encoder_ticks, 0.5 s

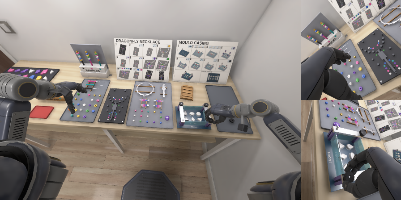R joints 83 65 -96 92 93 -60 -52, 437 -301 84, -1 0 -100, 57 82 -1, 19, tips 15 29 124, 23 62 126, 6 64 126, -10 40 57, -21 40 52. L joints 89 53 -62 119 58 -92 9, 403 368 230, 0 0 -100, -100 0 0, 96, tips 15 12 123, 21 -106 124, 4 -106 125, -13 -107 122, -28 -104 102. Torso joints 662. Base. Camera 106 7 665, 60 5 -79, 9 -100 0
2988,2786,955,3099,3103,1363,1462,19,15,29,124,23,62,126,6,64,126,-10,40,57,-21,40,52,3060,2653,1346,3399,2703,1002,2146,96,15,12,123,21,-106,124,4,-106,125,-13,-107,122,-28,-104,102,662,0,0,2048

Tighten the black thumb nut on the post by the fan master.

3082,2641,912,3315,2496,1356,2285,3,16,42,120,22,56,124,6,58,123,-10,42,56,-22,42,51,3060,2654,1346,3399,2702,1002,2146,96,15,12,123,21,-106,124,4,-106,125,-13,-107,122,-28,-104,102,661,0,0,2048
